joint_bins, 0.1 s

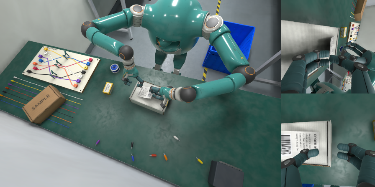R joints 121 68 -74 116 -90 80 -10, 516 -112 103, 27 12 -96, -3 -99 -13, 42, tips 0 -30 130, 12 29 131, -12 29 131. L joints 100 63 -59 97 -57 58 -48, 534 13 112, -7 -78 -62, -5 -62 78, 0, tips 0 10 129, 12 -4 130, -12 -3 131. Torso joints 346. Base. Camera 814 133 824, -33 -24 -91, -35 93 -12

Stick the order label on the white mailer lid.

131 117 124 123 124 135 134 85 128 128 128 128 128 128 128 128 128 133 127 122 128 122 132 132 0 128 128 128 128 128 128 128 128 128 129 128 128 128
